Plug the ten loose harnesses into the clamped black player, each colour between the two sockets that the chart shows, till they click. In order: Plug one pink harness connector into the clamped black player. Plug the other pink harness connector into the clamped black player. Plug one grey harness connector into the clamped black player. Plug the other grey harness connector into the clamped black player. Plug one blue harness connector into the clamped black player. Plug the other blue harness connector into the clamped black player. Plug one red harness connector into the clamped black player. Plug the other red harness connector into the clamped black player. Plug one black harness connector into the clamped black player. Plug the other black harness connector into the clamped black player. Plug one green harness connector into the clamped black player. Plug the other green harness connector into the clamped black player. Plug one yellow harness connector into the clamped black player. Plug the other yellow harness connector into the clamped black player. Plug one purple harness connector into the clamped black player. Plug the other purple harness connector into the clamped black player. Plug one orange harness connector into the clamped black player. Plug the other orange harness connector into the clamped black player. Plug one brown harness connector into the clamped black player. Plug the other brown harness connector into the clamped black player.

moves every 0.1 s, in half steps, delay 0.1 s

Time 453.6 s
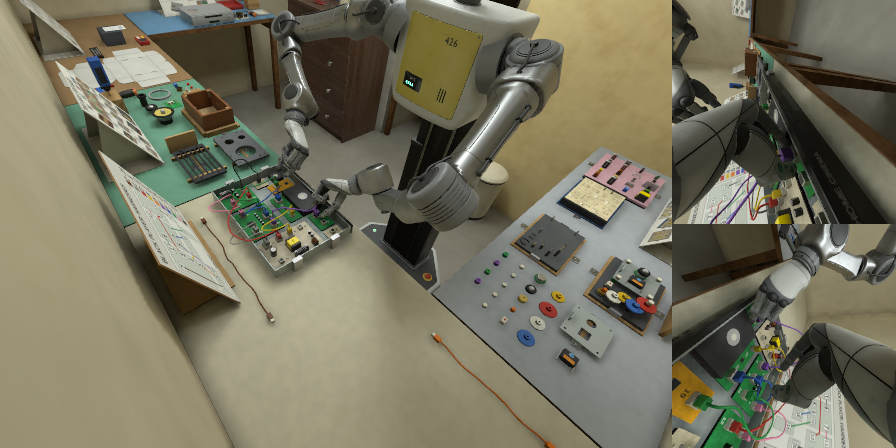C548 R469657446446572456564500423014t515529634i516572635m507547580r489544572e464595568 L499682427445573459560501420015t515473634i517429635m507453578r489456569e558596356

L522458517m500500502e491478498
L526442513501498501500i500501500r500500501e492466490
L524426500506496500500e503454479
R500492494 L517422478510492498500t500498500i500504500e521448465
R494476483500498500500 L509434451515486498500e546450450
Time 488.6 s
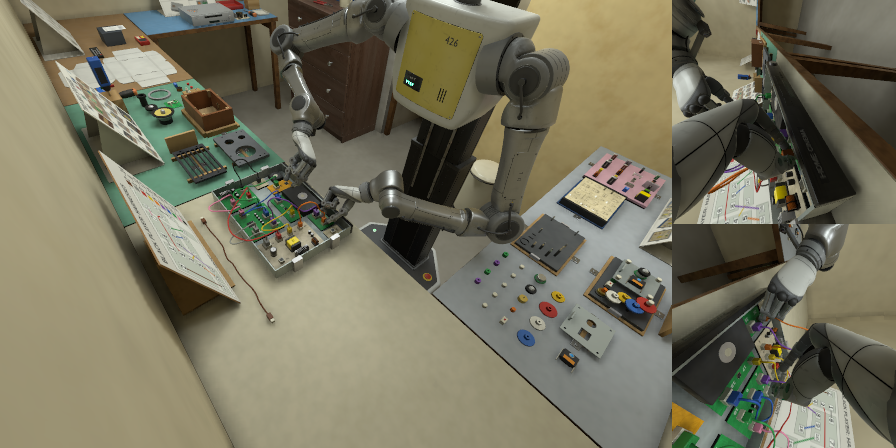C548 R475662439446572455564500423010t516532634i516570636m507547580r489543571e463603560 L505682419443569456565506424003t516463634i517437634m507451567r488453560e631657399

R503496500500502500500t500499500i500501500 L503498500
R501486490498506493500 L507490504t500502500m500500502r500501503
R499474477498510485500 L515482511m500502507r501503506
R497460465499516477500 L521464516t500501501i499499501m500501504r501503507
R495452458497520473500 L525446517i499499501m500501507r500502507
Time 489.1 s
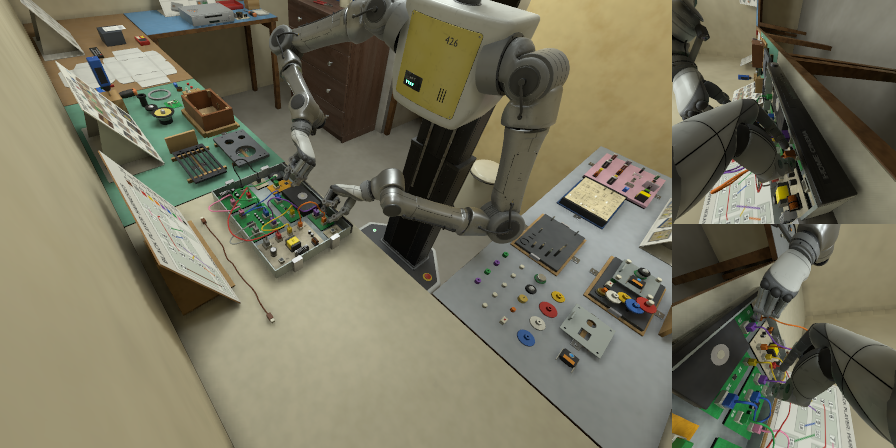C548 R475658436450575458559495420011t515531634i517570636m507547580r489543571e461602557 L506679420443569456565506424007t516466634i517433635m507452572r489455565e632657401

R495450455497522470500 L523424510m499499504e496500499
R494450454496522469500 L514408499500502500500t500502500i500498500m499499504r500500503
R494456451496522469500 L499408477t499505500i500495500m500500502
R492464447496524469500 L482416457501504499500m500500502e442488447
R492476444496524469500 L469434436500506497500m500500502e437476424
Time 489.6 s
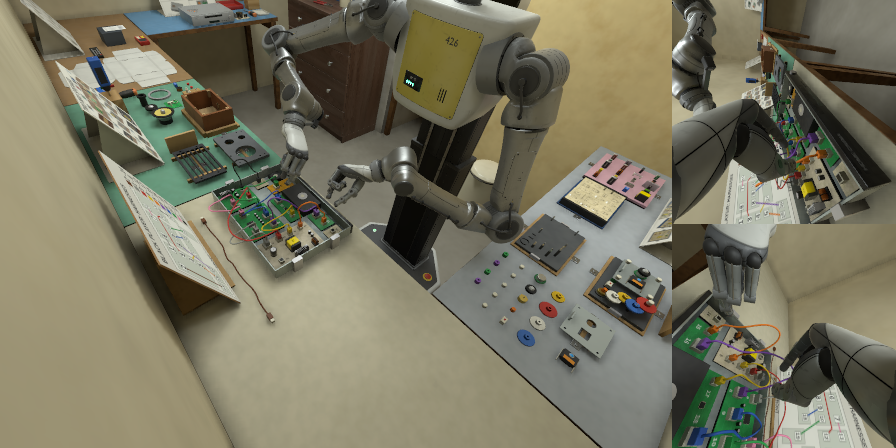C548 R474648425463585464541480411011t515531634i517570636m507547580r489543571e457602548 L509661420442569456564506424012t515469634i517430635m507452577r489456571e629657399

R492488438497522470500 L461452418500506497500m500500502e444468416
R491500432496522469500 L458468407500506497500m500501501e455462416
R491508430496524469500 L460474401499506499500m500501501e467458418
R490514431496524469500 L477478403499506499500e487456426
R490520431496524469500 L500480405500506500500e510456433
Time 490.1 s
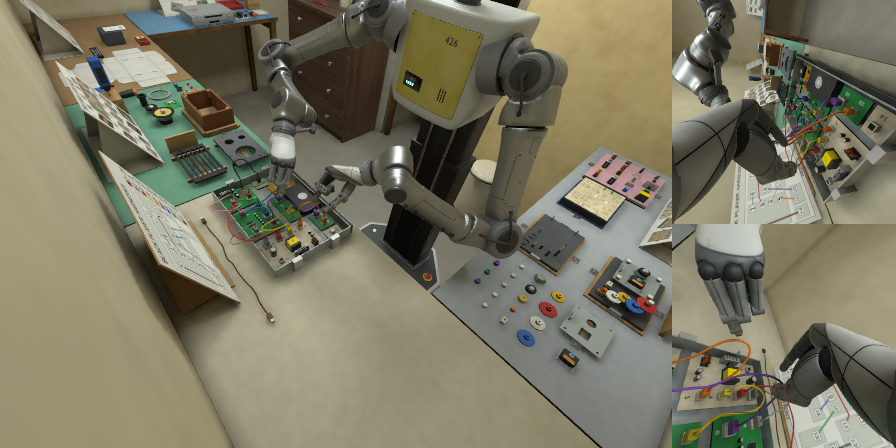C548 R471646408482593467513469406011t515531634i517570636m507547580r489543571e457609533 L499649399441570460560504420015t515472634i517427636m507453580r489456571e616648378

R490524431494524471500 L525484404500508500500e538456440
R491524432496524472500 L548490403500508497500e557456449
R491520432496522472500 L561496404500506497500e569458457
R490516431494522471500 L564498407499506499500e571460467
R487512431496524469500 L564498407499508499500e565464476
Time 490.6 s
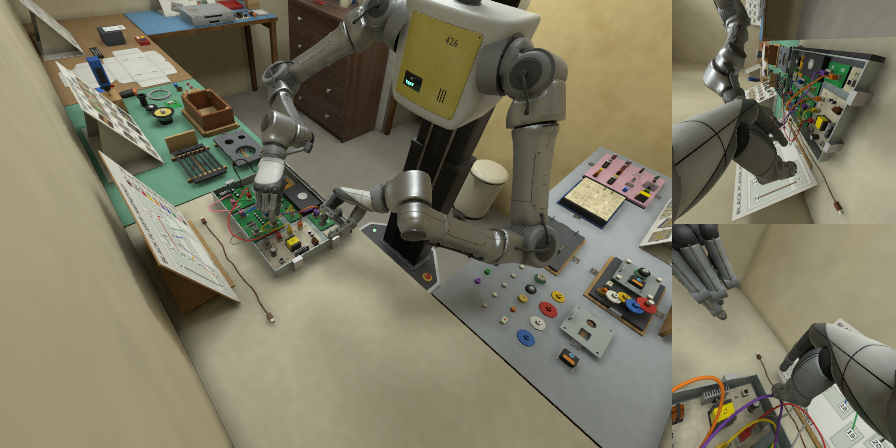C548 R469652389503594467484468407011t515531634i517570636m507547580r489543571e462620517 L507646374440572464554503416015t515472634i517427636m507453580r489456571e628637363

R486506433496524469500 L564498404500508497500
R487504434496524472500 L562500405500506497500
R487502434496524472500 L564498407497506497500
R489508438494526471500 L564498407497506497500
R490516442496526469500 L564498407498506496500
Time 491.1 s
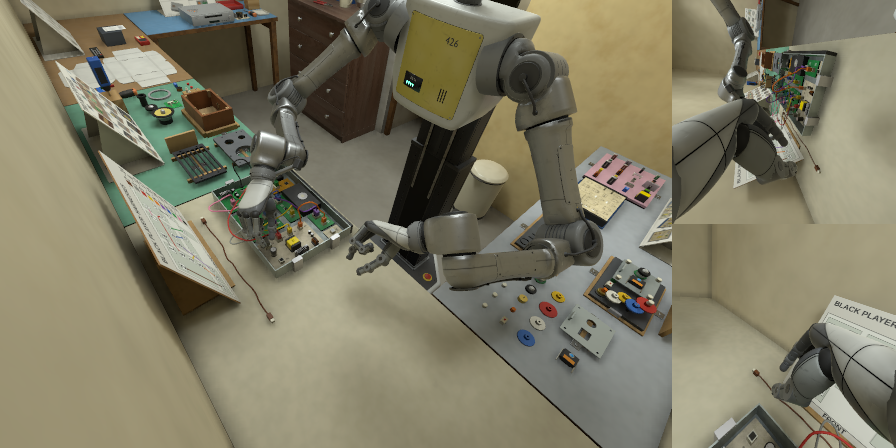C548 R467654370522590462456474414011t515531634i517570636m507547580r489543571e469626500 L524645348439573468548502412015t515472634i517427636m507453580r489456571e644627358

R491530451496524469500 L561498409498506496500e518478489
R490542458496524472500 L557498414498508496500e509482490
R490554466496524472500 L549500428
R493560472496524472500 L539500446500504497500
R493562478496522475500 L523500472
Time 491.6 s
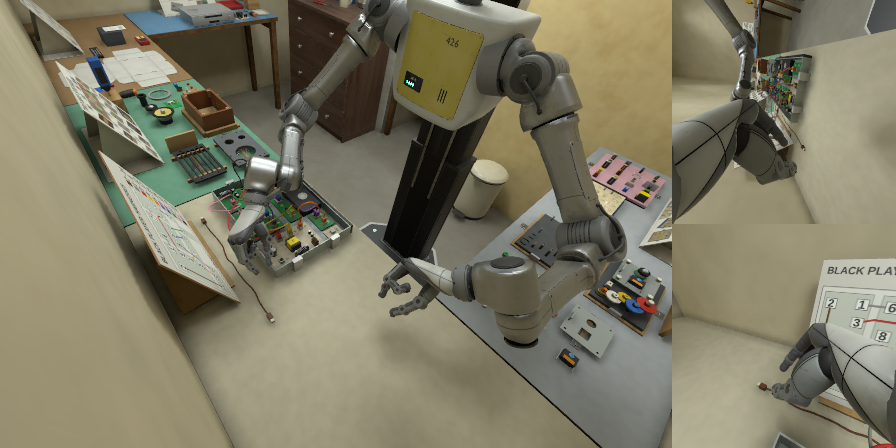C548 R465663356538579453433488427011t515531634i517571636m507547580r489543571e480631486 L539645324438574472542501409015t515472634i517427636m507453580r489456571e650621356

R495562482498518479500 L507498493
R495554490497514486500
R497542497498508493500
R499524501
R500508503
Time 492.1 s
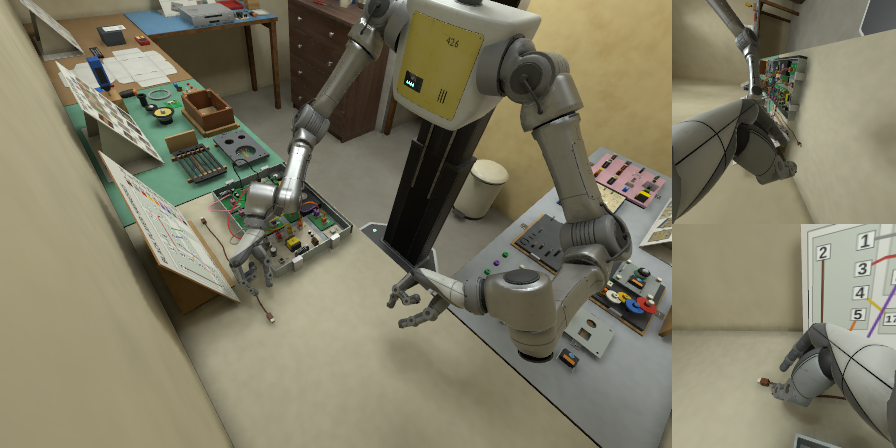C548 R464677350545571445423500437011t515531634i517571636m507547580r489543571e489635479 L542645320439574473542501409015t515472635i517427636m507453580r489456571e650620355

hold
R500498503
hold
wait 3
L499496504
R500498506
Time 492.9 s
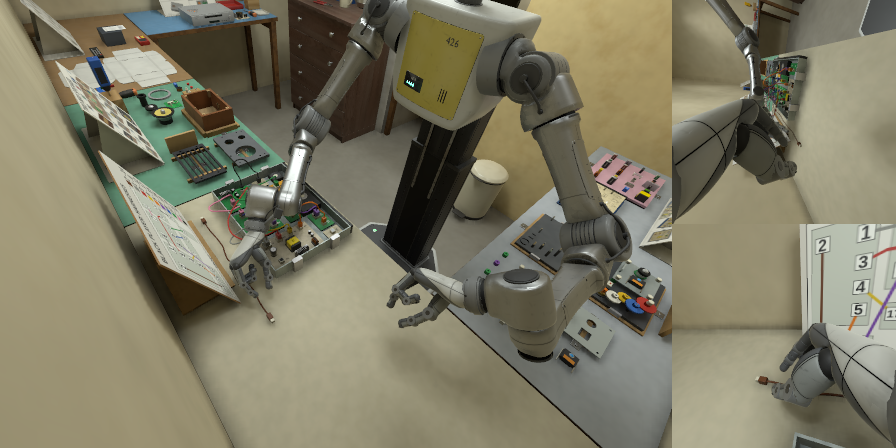C548 R464679350544571445422500437011t515531634i517571636m507547580r489543571e489635478 L542645320439574473542501409015t515472635i517427636m507453580r489456571e650620355

L500498506
hold
R500496503
hold
R504500496
R509508481
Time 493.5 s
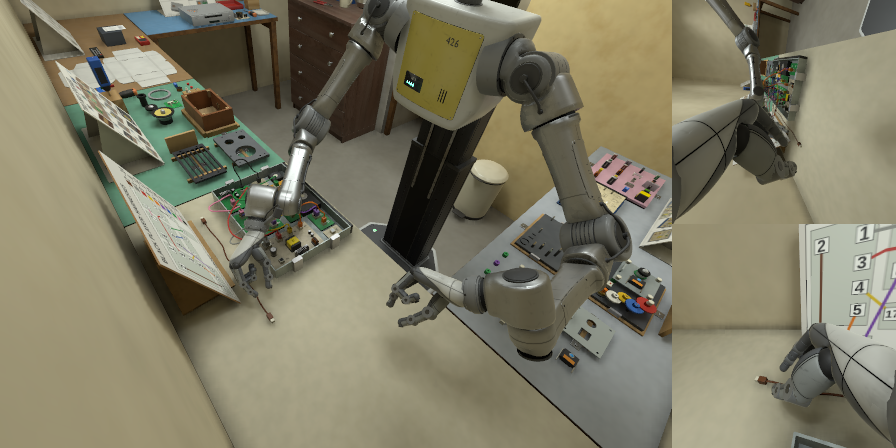C548 R464679351544571445422500437011t515531634i517571636m507547580r489543571e489635479 L542645321439574472542501409015t515472635i517427636m507453580r489456571e650620355

R514514467
R517520458500498500500
R517524461
R513522471
R509518484499500501500
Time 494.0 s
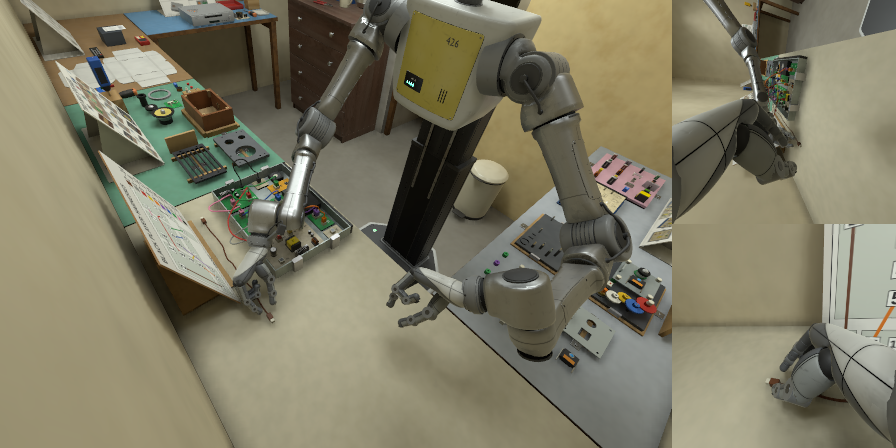C548 R468684341546571446423501436011t515531634i517571636m507547580r489543571e493631468 L542645321439574472542501409015t515472634i517427636m507453580r489456571e650620355

R505518494
R504516498
R501512501
R503506503
R503500503
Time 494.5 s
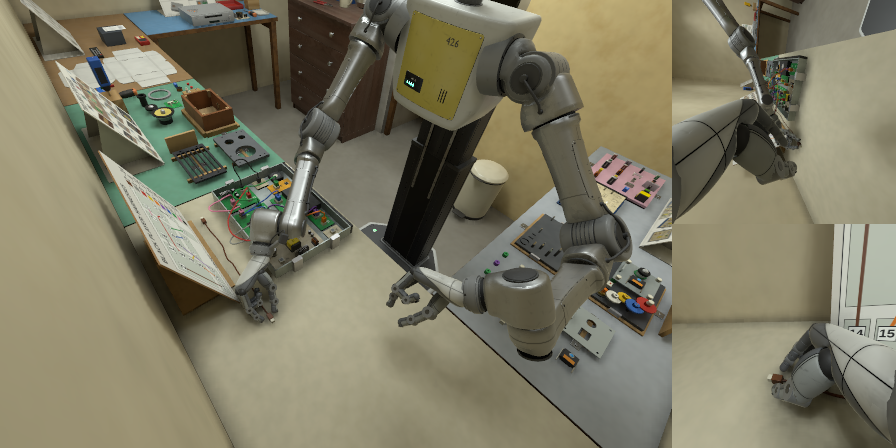C548 R468689339545571446423500436011t515531634i517571636m507547580r489543571e496628462 L542645321439574472542501409015t515472634i517427636m507453580r489456571e650620355

Rt500502500i500498500
Rt501505500i500494500
hold
Rt501505500i501494500
Rt501505500i501494500
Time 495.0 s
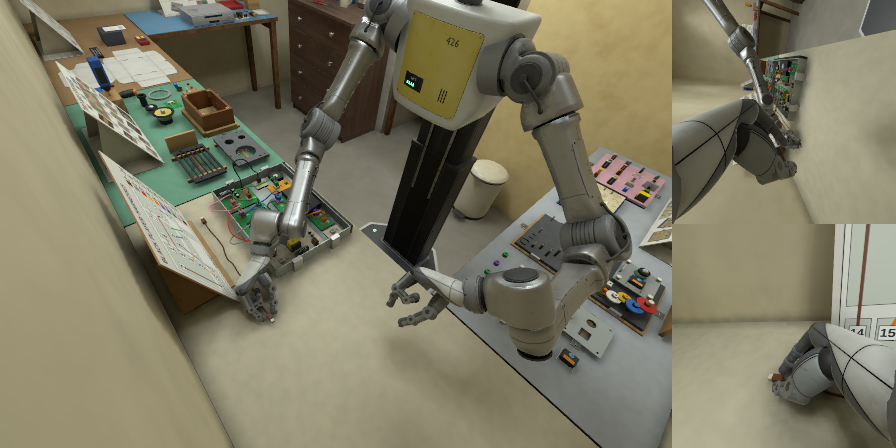C548 R469689339545571446423500436004t516535634i517565636m507547580r489543571e497628461 L542645321439574472542501409015t515472635i517427636m507453580r489456571e650620355

Rt501505500i501494500
Rt500501499i500498499
Rt501516494i502484493m500500498r500500499
Rt504531486i506470484m500500496r500500497
Rt505541479i508462478
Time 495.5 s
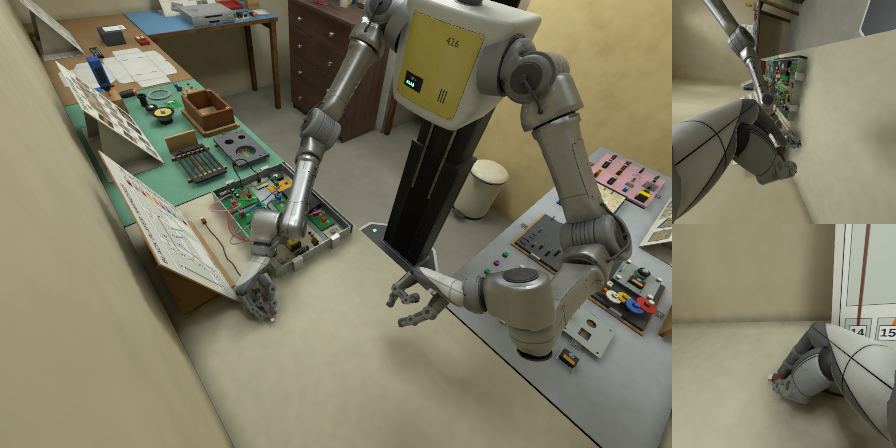C548 R469689338545571446423500436000t516538634i517560635m507547579r489544571e497628461 L542645321439574473542501409015t515472635i517427636m507453580r489456571e650620355

Rt504533485i506469484m500500497r500500497
Rt502525490i504476489m500500497r500500497
Rt501518494i503483493m500500497r500500497
Rt501518494m500500497r500500497
Rt501518493i501482492m500500497r500501497
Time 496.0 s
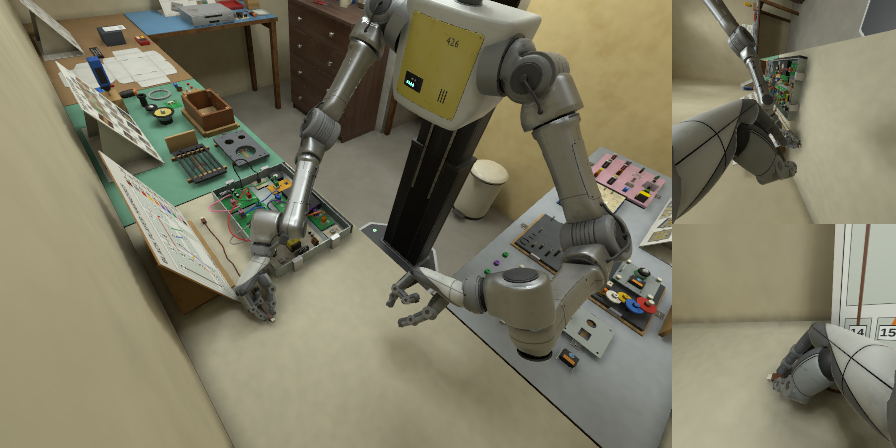C548 R468689338545571446423500436000t517539634i519561635m507547574r489544565e497628461 L542645321439574472542501409015t515472635i517427636m507453580r489456571e650620355

R502494504t502518493m500500497r500501497
R502478504500498500500t502518494i503482493m500500497r500501497
R503456503500496503500t502519493m500500497r500501498e479498514
R503432503500494506500t502519493m500501498e470496521
R503416503501490511500t502523491i504478490m500501498r500502499e463488520
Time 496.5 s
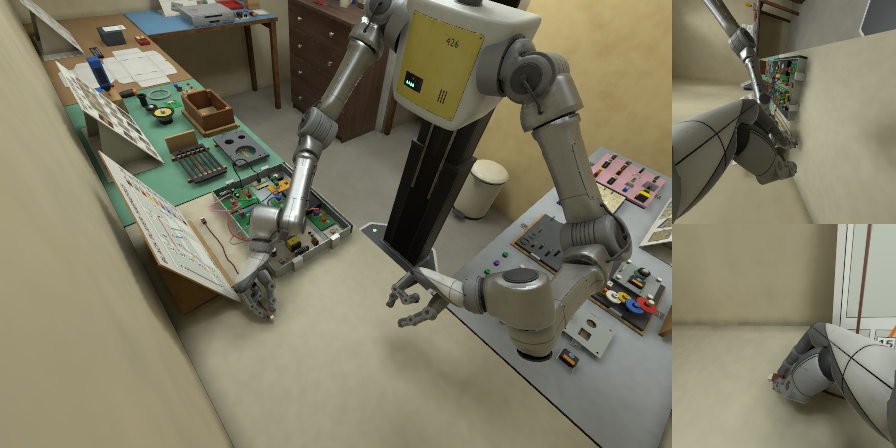C548 R469683338545572447424499435000t517538634i517561635m507547569r489545561e495629463 L542645321439574473542501409015t515472635i517427636m507453580r489456571e650620355

R504404501499482516500t503527489i505474488 L500496503
R506398500501476520500t503530487i505471485
R504396498501472523500t504534484i505467482
R504394498501470525500t505537481i507464479
R506394497501470525500t505539480i507463478
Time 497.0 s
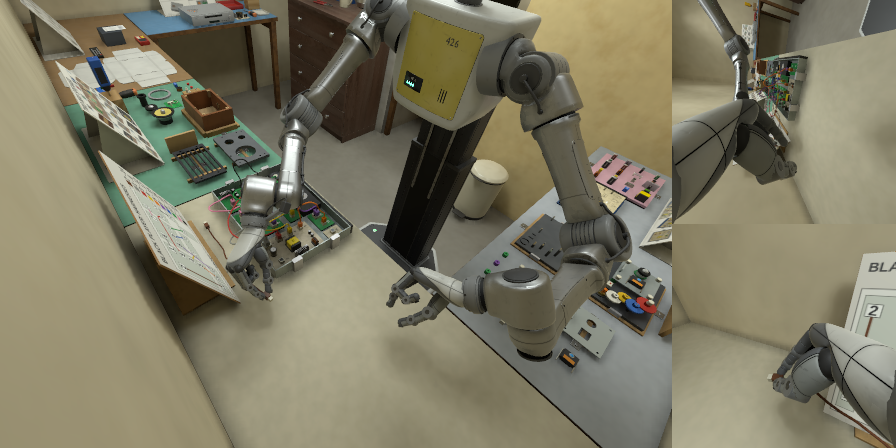C548 R469658338540580455439487422000t517539634i518560635m507548568r489547560e482623468 L542645321439574473542501409015t515472635i517427636m507453580r489456571e650620355

R507394498501470525500t505538480
R507394498503470527500t505538480
R506394497503472527500t505538480i508463477
R506394497501472525500t505538480e462408479
R506394497501470525500t505538480
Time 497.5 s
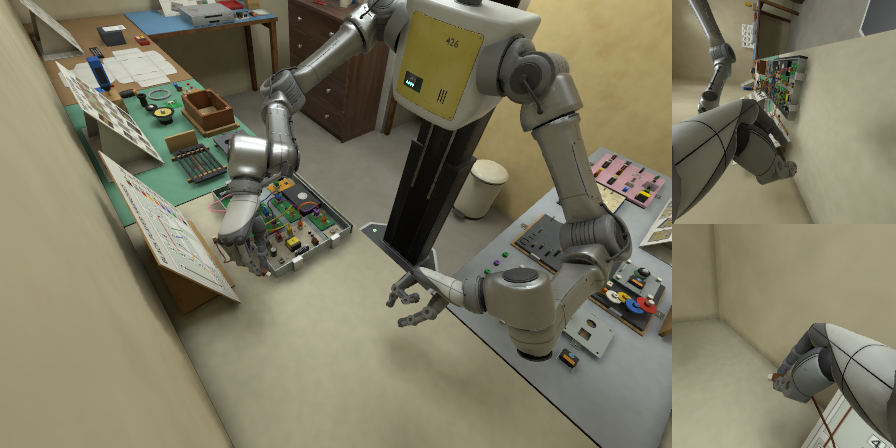C548 R470632337530589465465476409000t517539634i518560635m507548567r489547560e470605467 L542645321439574473542501409015t515472634i517427636m507453580r489456571e650620355

R507394498503470527500t505538480
R507396498503472527500t505538480
R510400501501472525500t505538480
R514408505501470525500t505538480
R520420508501470525500t505538480
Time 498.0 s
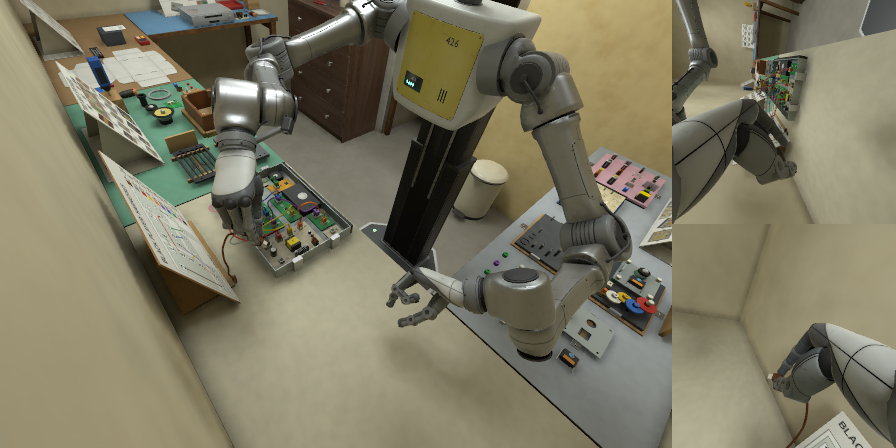C548 R471606336515595472496473404000t517539634i517560635m507548567r489547560e463582463 L542645321439574473542501409015t515472635i517427636m507453580r489456571e650620355

R525428512503472527500t505538480
R530438517503472527500t504535482i507465480
R538446521501472525500t504536481
R545452525501472525500t505538480i508463478
R549452529503472527500t505538480e500454497
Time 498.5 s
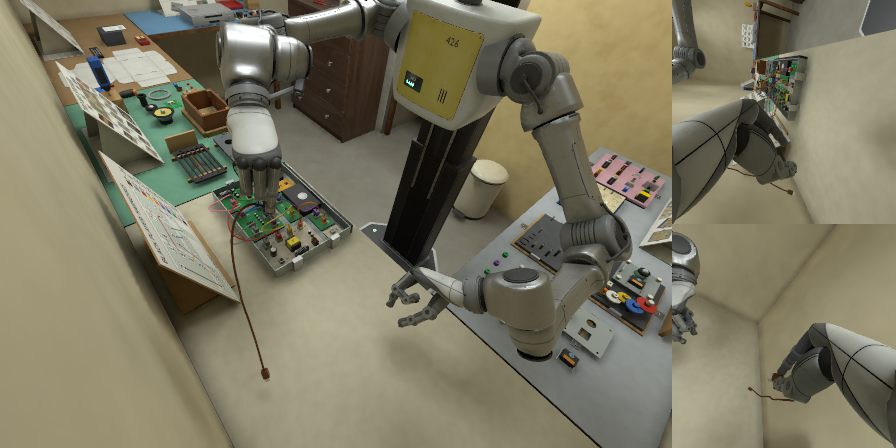C548 R479589340498597475528477407000t517539633i518560635m507548568r489547560e462567461 L542645321439574473542501409015t515472634i517427636m507453580r489456571e650620355

R554454533503472527500t505538480e499452501
R558452537501472525500t505538480 L499498504
R560452538501472525500t505538480 L488496510
R560454538504472525500t504538480 L474498520
R558456537502474524500t504538480 L460498526499500501500
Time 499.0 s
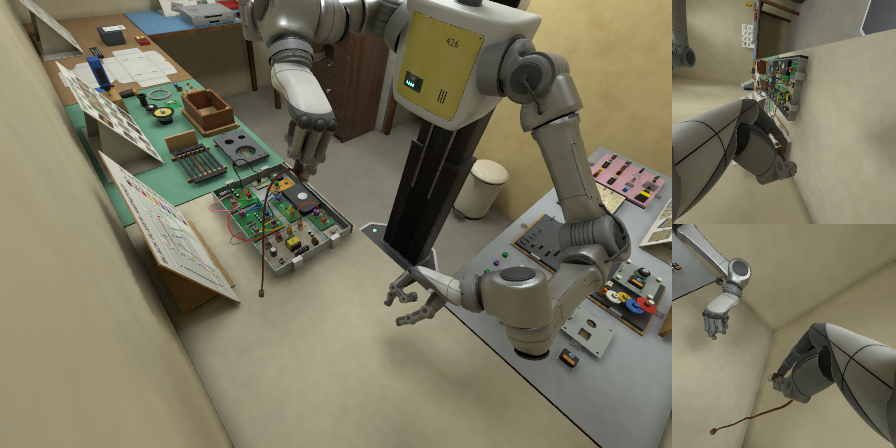C548 R494576349478594473558490419000t517539634i518560635m507548567r489547560e461553462 L539645322439574473542501409015t515472635i517427636m507453580r489456571e649620355

R554462533502478521500t504538480 L449498532
R548470530502482515500t504538480i508462477 L439496540497500503500
R542478528502488510500t504538480 L433498544
R532486524500492506500t504538480 L435498541497500503500
R526492519t503531485i506468483 L442496537
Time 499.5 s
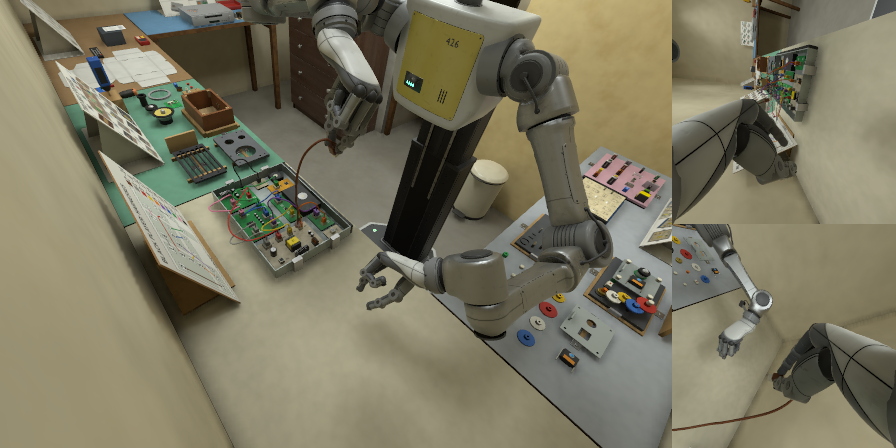C548 R505569355470591470569499428000t517539634i518560635m507548567r489547560e462547462 L525645331438573471542500409015t515472635i517427636m507453580r489456571e641623353

R521496516t502524490i505475488m500501499r500501499 L456498530e459514503
R518498513t501517494i503482493 L468498523
R510498509t501518494r500500499 L485498513
Rt501518494r500499500
Rt501518493m500499501 L500496503
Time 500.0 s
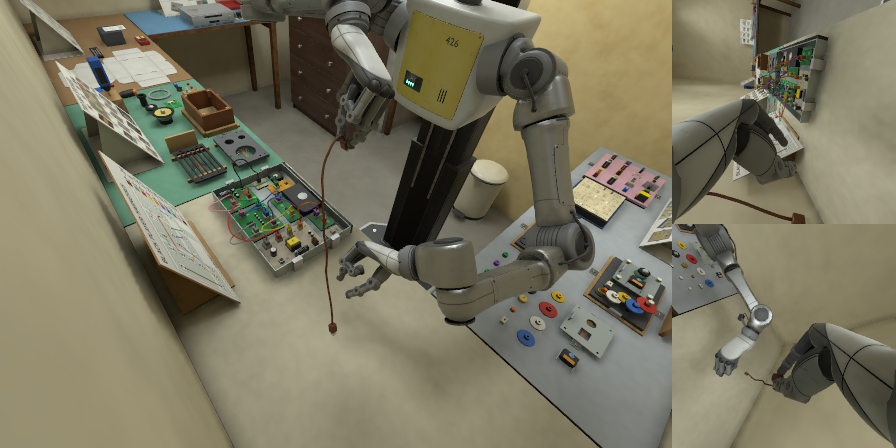C548 R509569358470591470570499429001t517538634i518561636m507549567r489547559e462546462 L516645336437572471542500409015t515472634i517427636m507453580r489456571e633625353

Rt501519493i502482492
Rt501518493
Rt501518493
Rt501518494
Rt501519494
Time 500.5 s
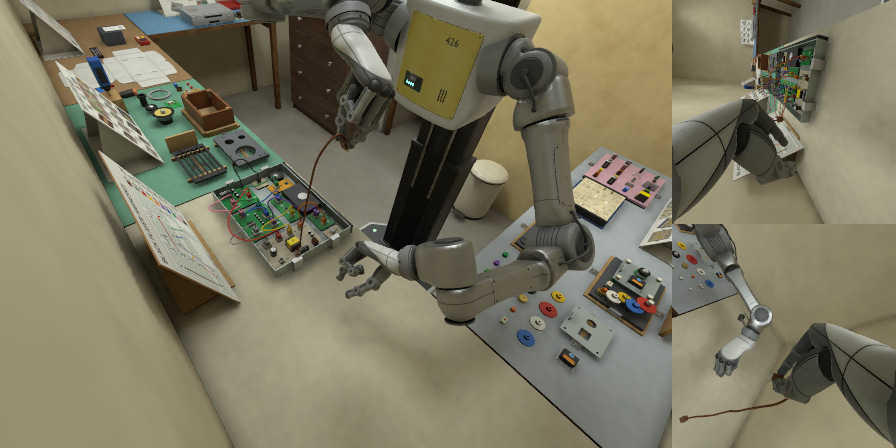C548 R509569358470591470570499429000t517538634i517560635m507548568r489547559e462546462 L516645336437572471542500409015t515472635i517427636m507453580r489456571e632625353

Rt501519494r500500501
Rt501519493
Rt501519493
Rt501519493
Rt501519493
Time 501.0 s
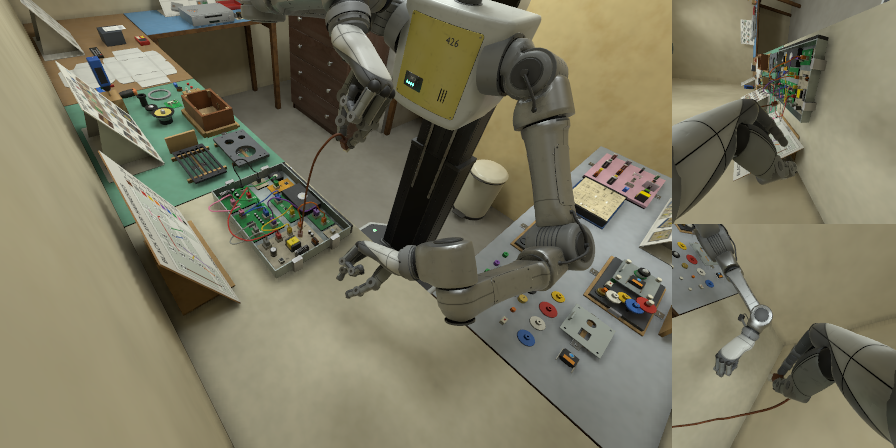C548 R509569358470591470570499429000t517538634i517560635m507548568r489547560e462546462 L516645336437572471542500409015t515472634i517427636m507453580r489456571e632625353

Rt501519493
Rt501519493
Rt501519493
Rt501519493
Rt501519493
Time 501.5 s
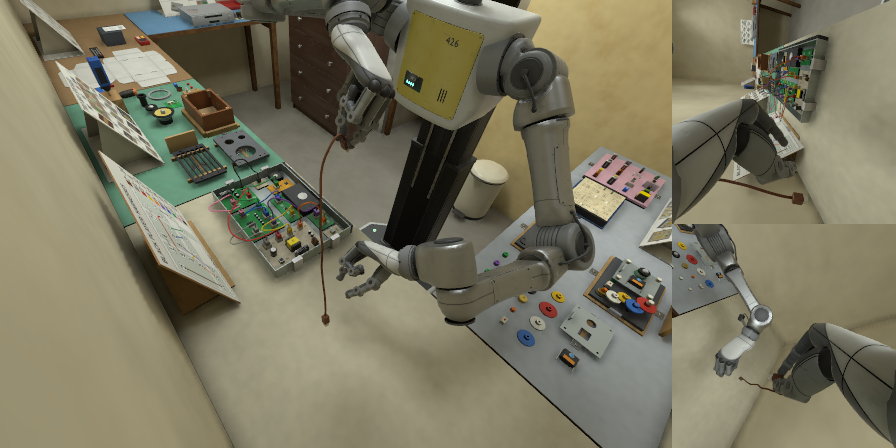C548 R509569358470591470570499429000t517538634i517560635m507548568r489547560e462546462 L516645336437572471542500409015t515472635i517427636m507453580r489456571e632625353

Rt501519493
Rt501519493
Rt501519493
Rt501519493
Rt501519493
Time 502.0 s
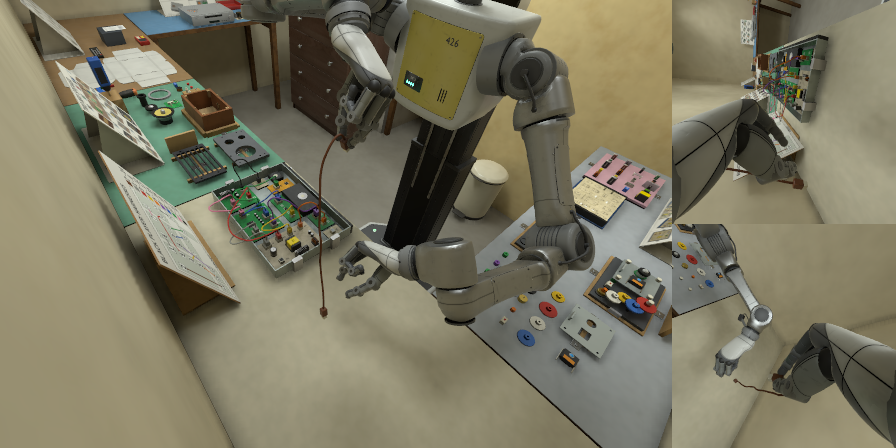C548 R509569358470591470570499429000t517538634i517560635m507548568r489547560e462546462 L516645336437572471542500409015t515472635i517427636m507453580r489456571e632625353

Rt501519493
Rt501519493
Rt501519493
Rt501519493
Rt501519493
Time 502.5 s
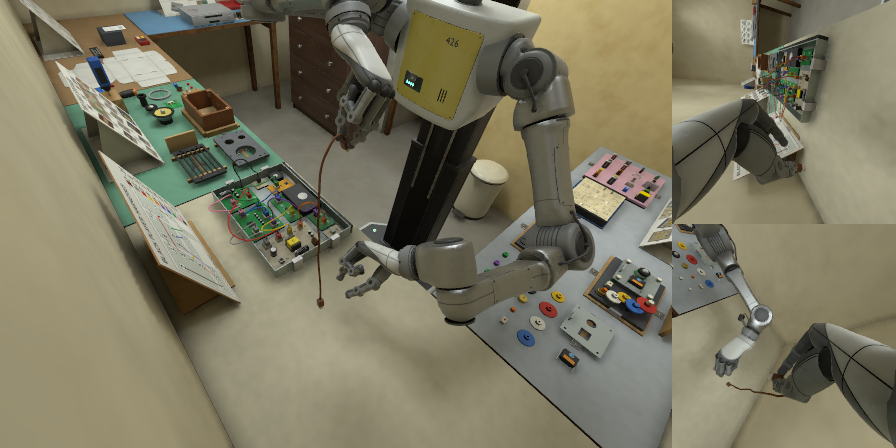C548 R509569358470591470570499429000t517538634i517560635m507548568r489547560e462546462 L516645336437572471542500409015t515472634i517427636m507453580r489456571e632625353

Rt501519493
Rt500519493
Rt500519493
Rt500519493
Rt500519493
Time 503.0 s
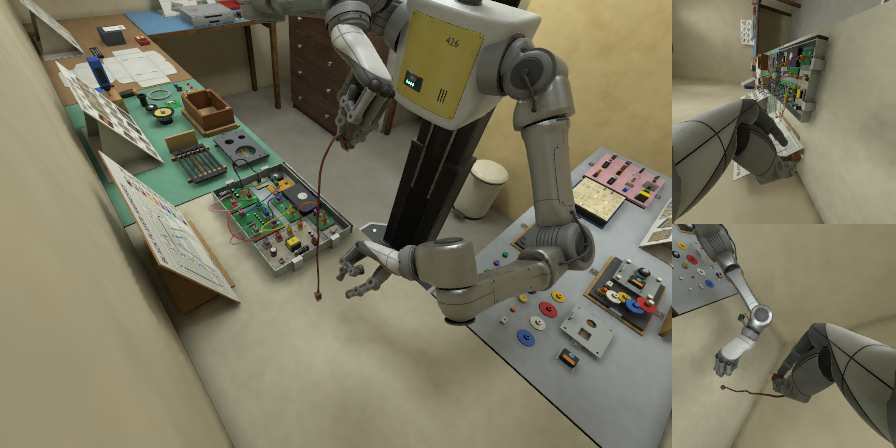C548 R509569358470591470570499429000t517538634i517560635m507548568r489547560e462546462 L516645336437572471542500409015t515472635i517427636m507453580r489456571e632625353

Rt500519493
Rt500519493
Rt500519493
Rt500519493
Rt500519493
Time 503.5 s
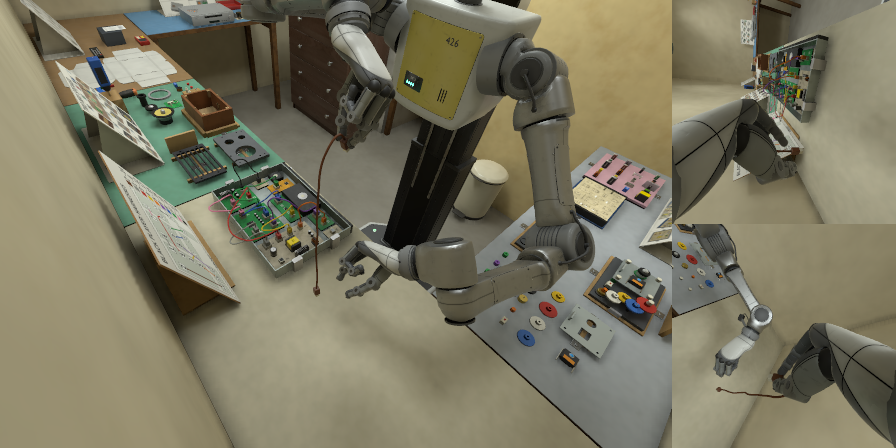C548 R509569358470591470570499429000t517538634i517560635m507548568r489547560e462546462 L516645336437572471542500409015t515472634i517427636m507453580r489456571e632625353

Rt500519493
Rt500519493
Rt500519493
Rt500519493
Rt500519493
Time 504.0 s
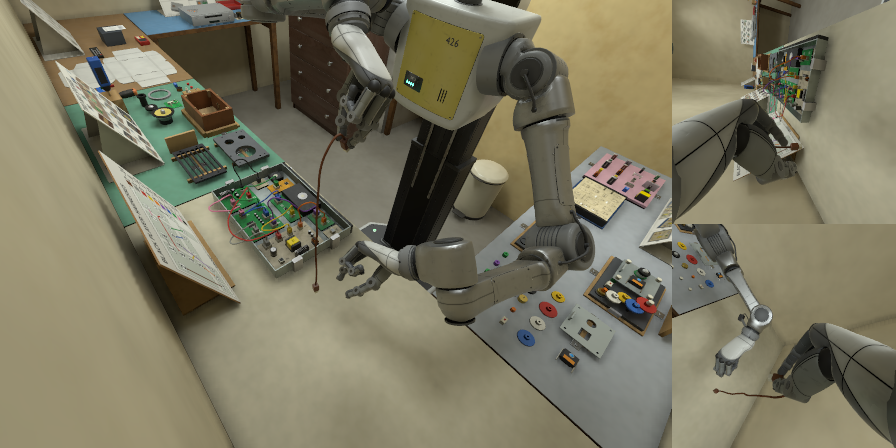C548 R509569358470591470570499429000t517538634i517560635m507548568r489547560e462546462 L516645336437572471542500409015t515472634i517427636m507453580r489456571e632625353

Rt500519493
Rt500519493
Rt500519493
Rt500519493
Rt500519493
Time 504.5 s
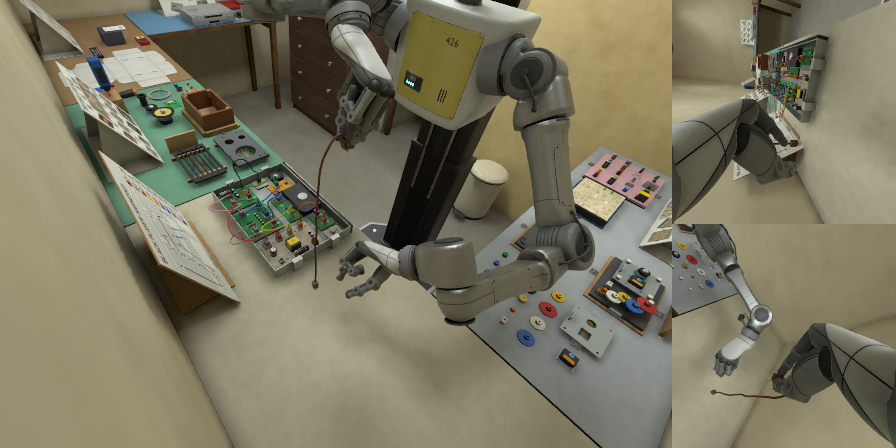C548 R509569358470591470570499429000t517538634i517560635m507548568r489547560e462546462 L516645336437572471542500409015t515472634i517427636m507453580r489456571e632625353

Rt500519493
Rt500519493
Rt500519493
Rt500519493
Rt500519493
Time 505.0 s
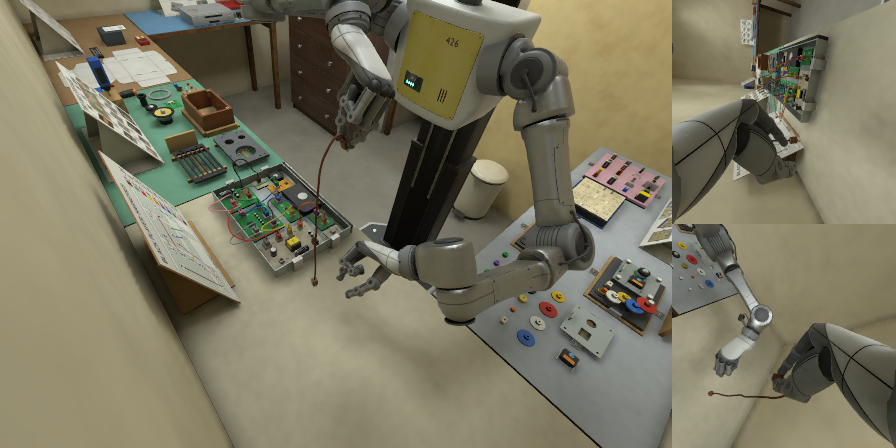C548 R509569358470591470570499429000t517538634i517560635m507548568r489547560e462546462 L516645336437572471542500409015t515472635i517427636m507453580r489456571e632625353

Rt500519493
Rt500519493
Rt500519493
Rt500519493
Rt500519493
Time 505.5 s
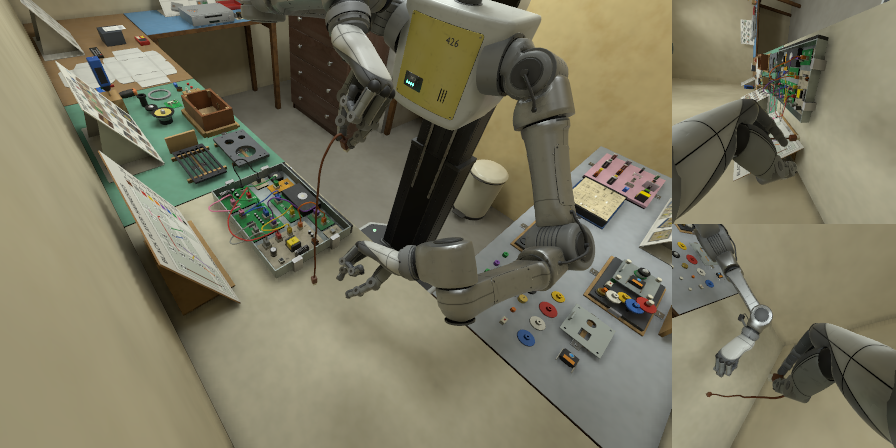C548 R509569358470591470570499429000t517538634i517560635m507548568r489547560e462546462 L516645336437572471542500409015t515472634i517427636m507453580r489456571e632625353

Rt500519493
Rt500519493
Rt500519493
Rt500519493
Rt500519493
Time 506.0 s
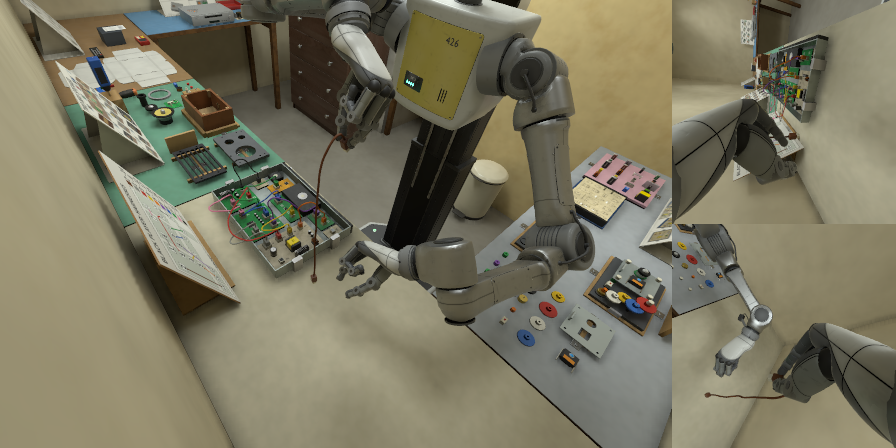C548 R509569358470591470570499429000t517538634i517560635m507548568r489547560e462546462 L516645336437572471542500409015t515472635i517427636m507453580r489456571e632625353

Rt500519493
Rt500519493
Rt500519493
Rt500519493
Rt500519493
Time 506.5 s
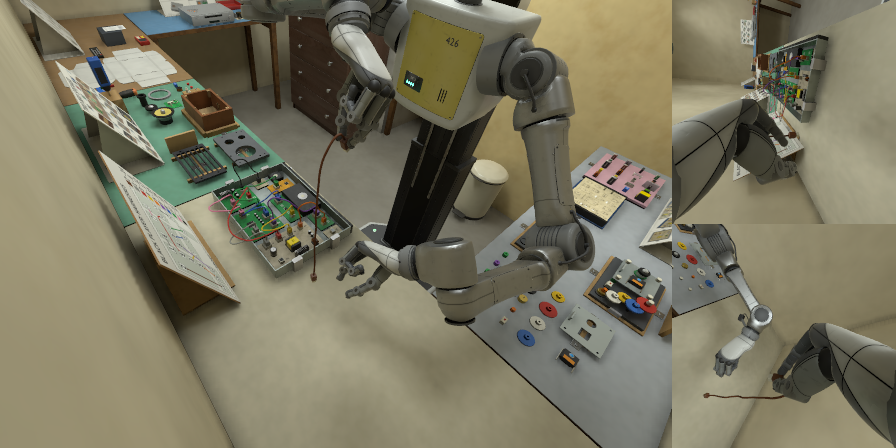C548 R509569358470591470570499429000t517538634i517560635m507548568r489547560e462546462 L516645336437572471542500409015t515472635i517427636m507453580r489456571e632625353

Rt500519493
Rt500519493
Rt499519493
Rt499519493
Rt499519493
Rt499519493
Rt499519493
Rt499519493
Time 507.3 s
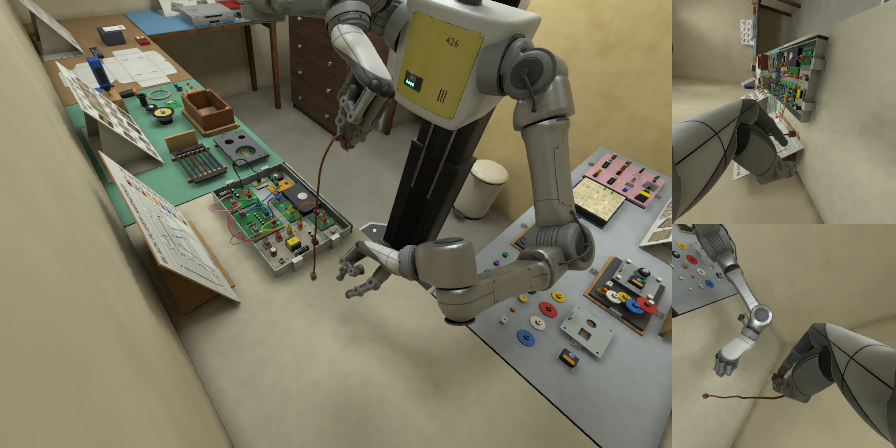C548 R509569358470591470570499429000t516538634i517560635m507548568r489547560e462546462 L516645336437572471542500409015t515472635i517427636m507453580r489456571e632625353

Rt499519493
Rt499519493
Rt499519493
Rt499519493
Rt499519493
Rt499519493
Rt499519493 L498500509499500501500
Rt499519493 L490508520499502504500
Rt499519493 L482516535
Rt499519493 L475522548499504504500
Rt499519493 L470526557497504506500
Rt499519493 L467528551497504506500
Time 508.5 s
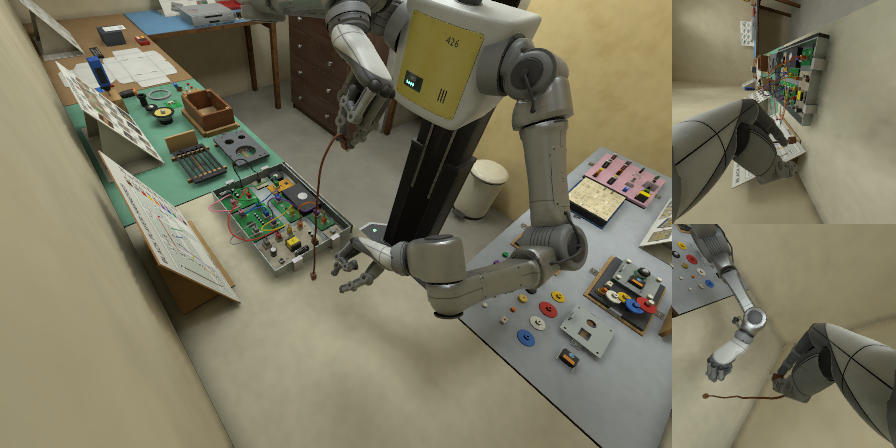C548 R509569358470591470570499429000t517538634i517560635m507548568r489547560e462546462 L512648342435570472540500408015t515472634i517427636m507453580r489456571e631628356

Rt499519493 L466526540499504504500
Rt499519493 L466520523
Rt499519493 L466516510
Rt499519493 L470510503
Rt499519493 L476506500
